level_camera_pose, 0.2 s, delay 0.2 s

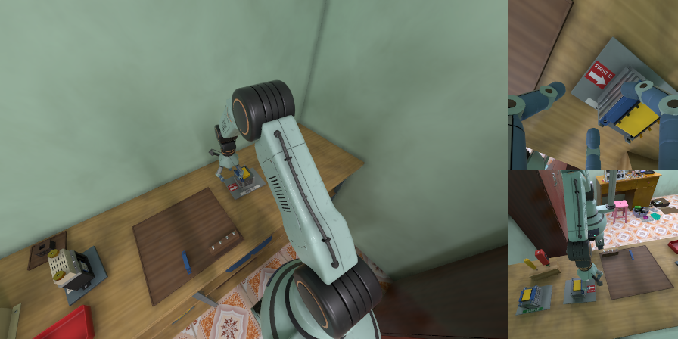R -119 641 556, -3 100 -1, 79 3 61, 73, tips 0 -45 147, 39 22 147, -39 22 146. Base. Camera 768, 0 73 68, 100 0 0
R470660389497600499579503561073t500500500i500500500m500500500 B500500500

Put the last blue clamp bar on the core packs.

R462664368498600499518502598074
